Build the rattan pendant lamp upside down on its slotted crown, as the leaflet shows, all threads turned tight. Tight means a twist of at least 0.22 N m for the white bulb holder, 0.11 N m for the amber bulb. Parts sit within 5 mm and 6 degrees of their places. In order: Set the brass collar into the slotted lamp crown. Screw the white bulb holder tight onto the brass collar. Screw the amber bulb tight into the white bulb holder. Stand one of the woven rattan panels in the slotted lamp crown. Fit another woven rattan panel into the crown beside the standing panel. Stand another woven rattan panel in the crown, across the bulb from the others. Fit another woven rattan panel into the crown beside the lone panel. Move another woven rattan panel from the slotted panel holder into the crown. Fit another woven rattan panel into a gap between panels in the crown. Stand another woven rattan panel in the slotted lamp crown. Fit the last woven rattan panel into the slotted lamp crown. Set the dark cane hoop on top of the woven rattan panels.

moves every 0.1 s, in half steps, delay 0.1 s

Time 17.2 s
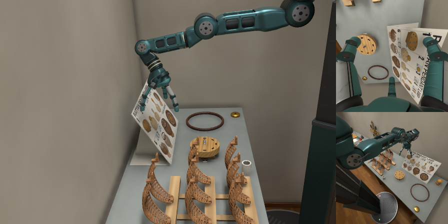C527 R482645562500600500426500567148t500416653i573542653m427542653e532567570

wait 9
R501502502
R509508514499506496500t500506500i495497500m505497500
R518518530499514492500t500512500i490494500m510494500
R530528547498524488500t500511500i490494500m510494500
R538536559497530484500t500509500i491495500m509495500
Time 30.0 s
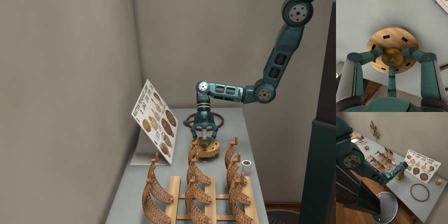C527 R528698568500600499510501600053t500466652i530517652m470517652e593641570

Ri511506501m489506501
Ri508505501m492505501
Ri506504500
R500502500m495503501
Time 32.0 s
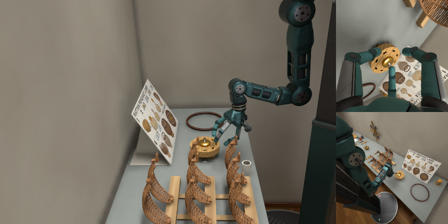C527 R543687553440579487420440499058t500462652i532518652m468518652e627644564

R525500473534406508500
R525502473533406506500
R524502476533406504500
R524500476533406504500
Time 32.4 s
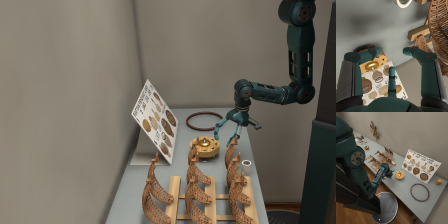C527 R549688547451582469448444436059t500462652i533519653m467519652e631643566

R524498476533406504500
R523500474532404502500
R523500474530404503500
R521500474528404504500
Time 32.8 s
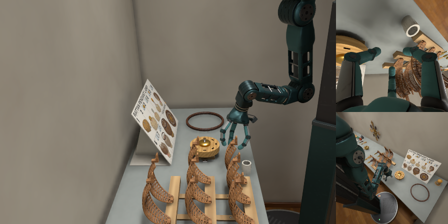C527 R555687541476590463515466407059t500462652i533519653m467519652e632643569

R522500476528406504500
R521500474529404505500
R523502474527404506500
R521502474525404507500
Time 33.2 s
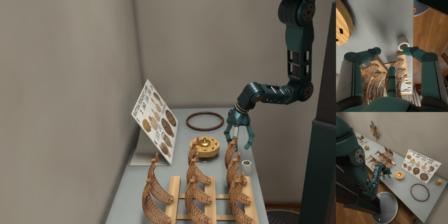C527 R560688536496596474575485435059t500462652i533519653m467519652e632643572

R521504474525404507500
R523506474526404509500
R521512474524410509500
R520518477522416510500
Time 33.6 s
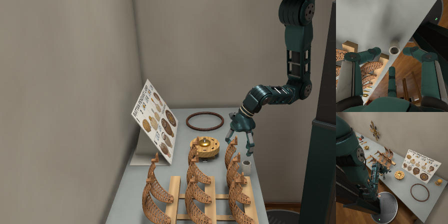C527 R565689531502600493600497497059t500462652i533519653m467519652e632642576

R515522482515438508500
R508528491506470505500
R502524499501492502500
hold
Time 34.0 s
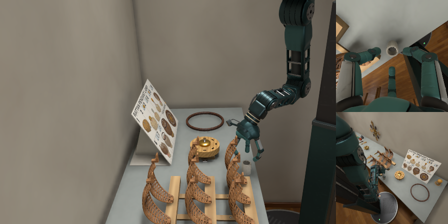C527 R567694528499600500597501525059t500462653i533519653m467519652e632642578

hold
R500500500
hold
R500504500499500498500
R500510500
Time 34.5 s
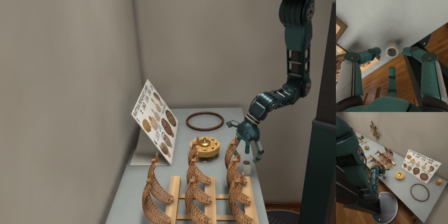C527 R567695529500600500597500525059t500462652i533519653m467519652e633642578

R500518500
R500528500
R500534500t500501500i499499500m501500500
R500536500t500506499i492495498m508496498
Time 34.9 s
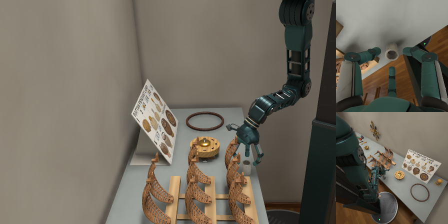C527 R567701529500600500597500525059t500462652i533519653m467519652e633642578

R500532500t500502500i498499500m502499500
R500524500t500505499i494497499m505497499
R500514500t500500501i501501501m499501501
hold
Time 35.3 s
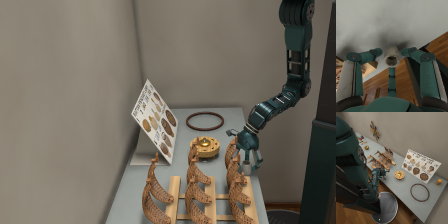C527 R567706528500600500597500525049t500467652i528516652m472516652e632642578

hold
Rt500503500i498499500m502499500
Rt500506500i495497500m504498500
Rt500506500
Rt500506500i495497500m504498500
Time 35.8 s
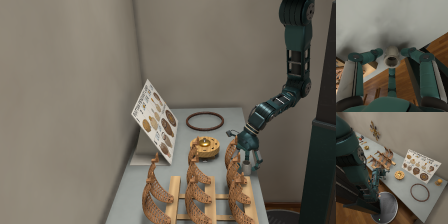C527 R567706529500600500597500525045t500470653i526515653m473516652e632642578

Rt500506500i495497500m504498500
Rt500506500i495497500m504498500
Rt500503500i495497500m504498500
Rt500500499i500500499m504498500
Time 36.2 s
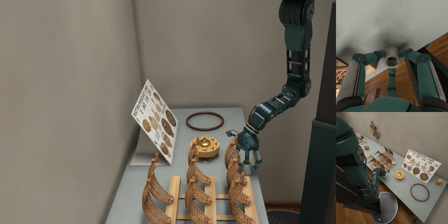C527 R567706529500600500597500525034t500475653i522513653m477513653e632642578

Rt500507497i493496497m506497498
Rt500518493i480489490m518490491
Rt500522490i474485485m523487486
hold
